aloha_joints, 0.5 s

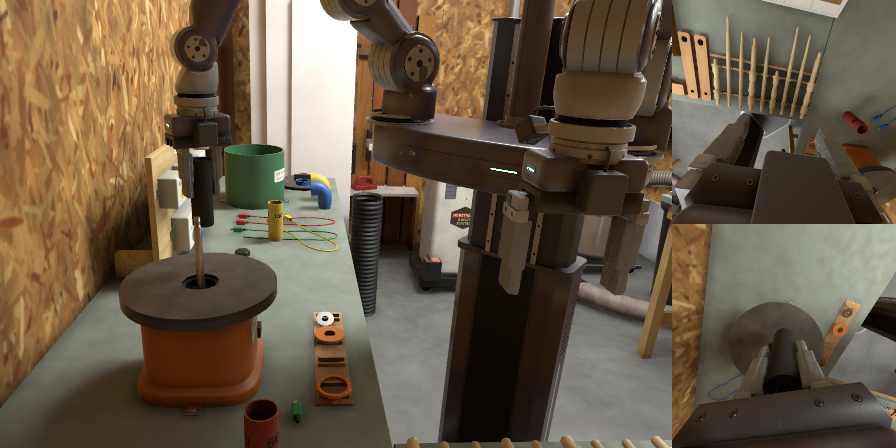R joints 24 44 -15 122 0 28 -100, 407 -341 308, 0 0 -100, -97 24 0, 35. L joints 10 18 17 116 0 28 35, 388 247 334, 1 0 -100, 71 -70 0, 94. Torso joints 855. Base. Camera 882 388 541, -71 -63 -32, -67 74 3
[0.177, 0.322, 0.290, 2.032, -0.003, 0.490, 0.616, 1.00, 0.414, 0.769, -0.257, 2.134, -0.001, 0.495, -1.745, 0.38, 0.855, 0.000, 0.000, 0.000]

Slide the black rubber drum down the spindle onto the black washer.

[0.177, 0.324, 0.289, 2.030, -0.002, 0.490, 0.615, 1.00, 0.315, 0.692, -0.301, 2.066, 0.000, 0.688, -1.647, 0.34, 0.855, 0.000, 0.000, 0.000]
